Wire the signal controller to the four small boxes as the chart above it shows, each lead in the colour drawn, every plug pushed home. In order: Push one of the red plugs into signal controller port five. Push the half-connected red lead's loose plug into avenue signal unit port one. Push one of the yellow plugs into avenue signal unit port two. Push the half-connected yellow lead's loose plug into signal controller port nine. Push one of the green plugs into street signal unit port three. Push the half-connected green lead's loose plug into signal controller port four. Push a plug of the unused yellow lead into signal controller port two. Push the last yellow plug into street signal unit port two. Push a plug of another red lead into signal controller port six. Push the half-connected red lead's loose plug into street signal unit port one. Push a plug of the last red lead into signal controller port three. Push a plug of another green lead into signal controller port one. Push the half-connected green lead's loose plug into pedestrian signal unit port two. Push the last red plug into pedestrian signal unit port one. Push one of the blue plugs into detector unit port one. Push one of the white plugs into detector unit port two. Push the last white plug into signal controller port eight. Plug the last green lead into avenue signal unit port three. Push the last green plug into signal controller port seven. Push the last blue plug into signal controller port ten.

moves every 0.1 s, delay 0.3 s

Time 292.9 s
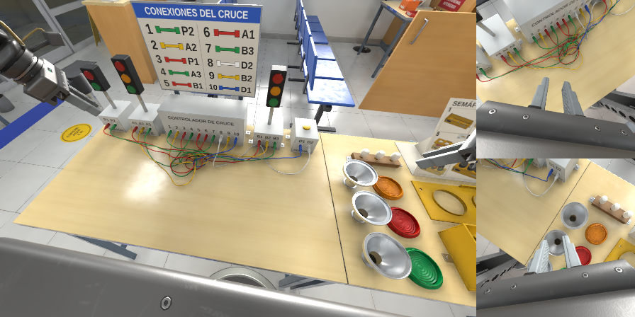C551 R609582312476591535582500558026e656524235 L405574354535591525558500418025e353527284

hold
L500500500
hold
hold
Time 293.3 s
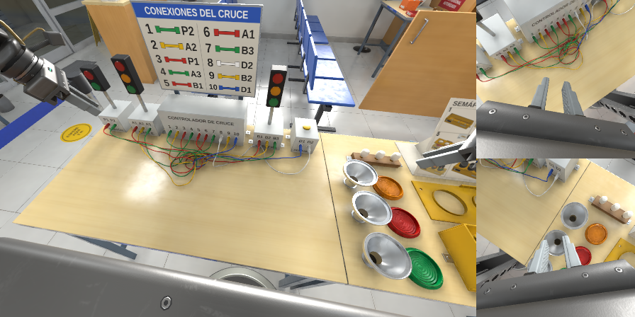C551 R609582312476591535582500558026e656524235 L405575354535591524557500418025e353527285

hold
hold
hold
hold
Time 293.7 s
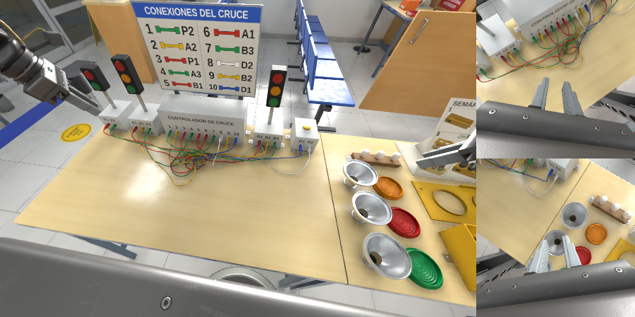C551 R609582312476591534582500558026e656524235 L405575354535591524557500418025e353527285

hold
hold
hold
hold
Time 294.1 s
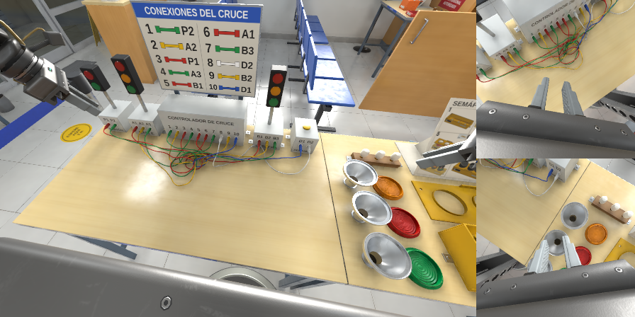C551 R609582312476591534582500558026e656524235 L405575354535591524557500418025e353527285

done
